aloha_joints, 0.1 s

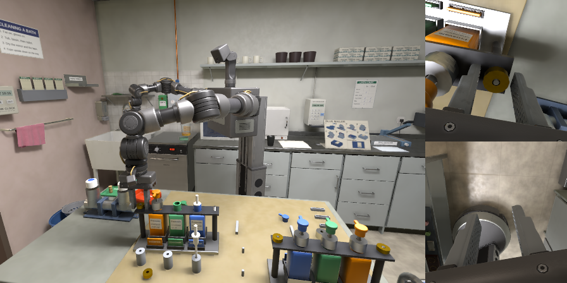R joints 114 44 -126 74 -77 22 132, 578 -469 253, 0 1 -100, -25 -97 -1, 38. L joints 96 38 -115 57 -75 15 -7, 618 461 155, 0 0 -100, 90 -44 0, 37. Torso joints 833. Base. Camera 623 1160 553, -36 -90 -25, -93 37 0
[1.676, 0.669, -1.999, 0.991, -1.306, 0.263, -0.120, 0.33, 1.992, 0.769, -2.191, 1.291, -1.345, 0.380, 2.297, 0.34, 0.833, 0.000, 0.000, 0.000]

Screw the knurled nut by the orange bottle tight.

[1.675, 0.668, -1.999, 0.989, -1.305, 0.264, -0.121, 0.00, 1.992, 0.769, -2.191, 1.291, -1.345, 0.380, 2.298, 0.34, 0.833, 0.000, 0.000, 0.000]
